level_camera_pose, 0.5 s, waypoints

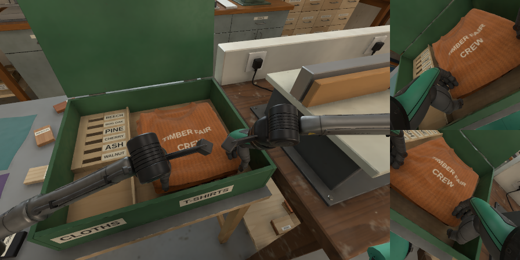R 128 441 288, 6 98 -16, -35 18 92, 36, tips 15 21 124, 21 72 125, 4 72 126, -12 73 121, -27 75 109. L -78 443 230, 5 99 -15, 30 -16 -94, 35, tips 15 -21 124, 21 -70 125, 4 -71 125, -12 -73 121, -27 -75 109. Base. Head -10 42. Camera 1335, 1 73 68, 100 -1 0
R532610322506598484465518592036t500500500i500500500m500500500r500500500l500500500 L481611308505599485530484406035t500500500i500500500m500500500r500500500l500500500 B500500500 E500500

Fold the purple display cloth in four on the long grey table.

R532601323505599486465515592036l499500500 L481601308504599488531488406036t500501500i500499500
